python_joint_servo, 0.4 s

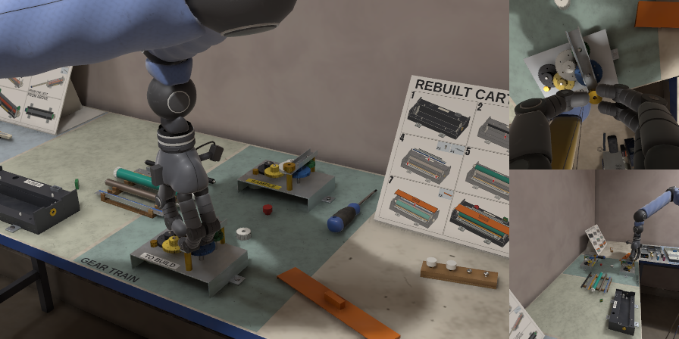R joints 114 53 -126 133 -68 -2 -102, 547 -296 93, 1 0 -100, -3 -100 0, 11, tips 0 -19 158, 15 12 161, -15 17 161. Torso joints 700. Base. Camera 30 -1209 727, 53 73 -44, 80 -60 -4
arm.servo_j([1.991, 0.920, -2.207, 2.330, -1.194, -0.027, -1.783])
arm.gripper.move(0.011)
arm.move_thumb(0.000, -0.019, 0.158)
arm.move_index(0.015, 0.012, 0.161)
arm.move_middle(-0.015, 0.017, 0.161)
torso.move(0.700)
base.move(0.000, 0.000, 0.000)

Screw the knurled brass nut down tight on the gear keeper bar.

arm.servo_j([1.975, 0.926, -2.186, 2.333, -1.209, -0.027, -0.993])
arm.gripper.move(0.000)
arm.move_thumb(0.000, -0.010, 0.154)
arm.move_index(0.015, 0.004, 0.156)
arm.move_middle(-0.015, 0.008, 0.156)
